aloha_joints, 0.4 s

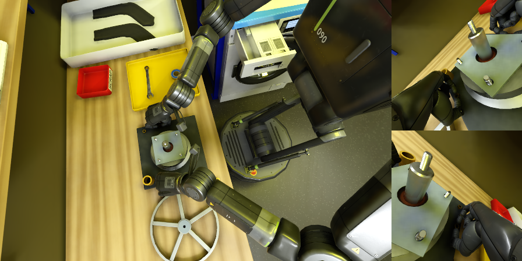R joints 44 20 -67 83 10 -66 65, 538 -65 12, 7 0 -100, 100 -1 7, 6, tips 17 32 106, 18 60 107, 7 45 63, -10 43 56, -22 42 51. L joints 45 37 -70 87 27 -46 45, 537 157 12, 8 -2 -100, -96 27 -8, 5, tips 18 -32 106, 18 -60 108, 7 -45 63, -10 -43 56, -22 -41 51. Torso joints 370. Base. Camera 412 222 710, -2 -31 -95, -97 23 -6
[0.791, 0.652, -1.214, 1.524, 0.475, -0.800, 0.782, 0.06, 0.018, -0.032, 0.106, 0.018, -0.060, 0.108, 0.007, -0.045, 0.063, -0.010, -0.043, 0.056, -0.022, -0.041, 0.051, 0.760, 0.348, -1.172, 1.445, 0.179, -1.148, 1.128, 0.06, 0.017, 0.032, 0.106, 0.018, 0.060, 0.107, 0.007, 0.045, 0.063, -0.010, 0.043, 0.056, -0.022, 0.042, 0.051, 0.370, 0.000, 0.000, 0.000]

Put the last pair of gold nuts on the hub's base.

[0.791, 0.653, -1.214, 1.524, 0.474, -0.799, 0.782, 0.11, 0.018, -0.028, 0.106, 0.018, -0.063, 0.107, 0.007, -0.045, 0.063, -0.010, -0.043, 0.056, -0.021, -0.041, 0.052, 0.760, 0.348, -1.172, 1.445, 0.179, -1.148, 1.128, 0.10, 0.017, 0.030, 0.106, 0.018, 0.062, 0.107, 0.007, 0.044, 0.063, -0.010, 0.043, 0.056, -0.021, 0.041, 0.052, 0.370, 0.000, 0.000, 0.000]
